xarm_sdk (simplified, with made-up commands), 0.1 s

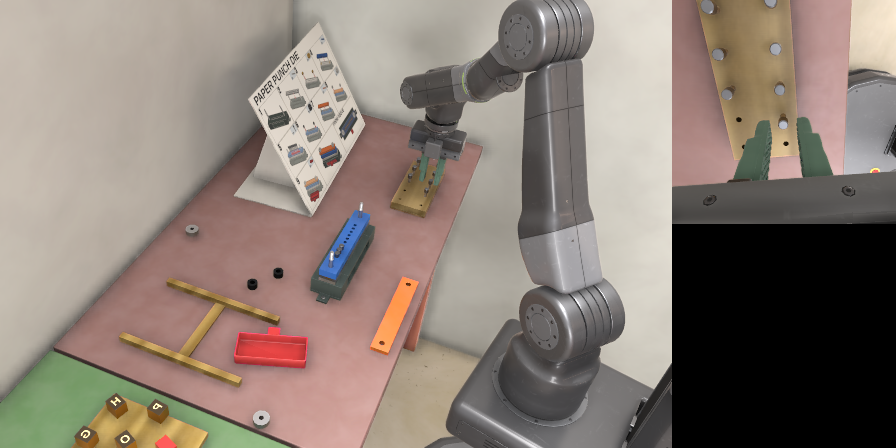R 460 -304 71, 0 0 -100, -97 -23 0, 22. Base. Camera 18 801 908, 40 -65 -65, -82 -57 7
arm.set_servo_cartesian([459.8, -304.3, 70.6, 179.9, 0.2, -76.8])
arm.set_gripper_position(168)
base.move(0.0, 0.0, 0.0)

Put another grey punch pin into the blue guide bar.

arm.set_servo_cartesian([459.8, -302.7, 64.8, 179.9, 0.3, -76.8])
base.move(-0.1, -0.1, 0.0)
